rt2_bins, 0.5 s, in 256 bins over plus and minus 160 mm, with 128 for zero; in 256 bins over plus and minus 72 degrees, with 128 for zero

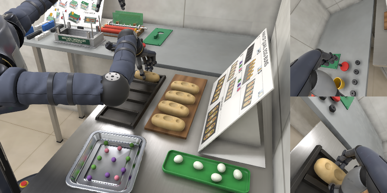R 593 34 34, 18 -15 -97, 63 77 0, 39, tips 16 19 124, 24 73 125, 7 73 125, -10 42 59, -22 40 53. L 501 280 254, 0 0 -100, -100 0 0, 96, tips 15 12 123, 21 -106 124, 4 -106 125, -13 -107 122, -28 -104 102. Camera 291 -941 605, 24 79 -56, 96 -30 -1

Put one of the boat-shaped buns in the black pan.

0 128 128 128 128 128 128 130 128 120 128 128 135 128 128 134 129 128 128 128 128 128 128 128 128 128 128 128 128 0 128 128 128 128 128 128 128 128 128 128 128 128 128 128 128
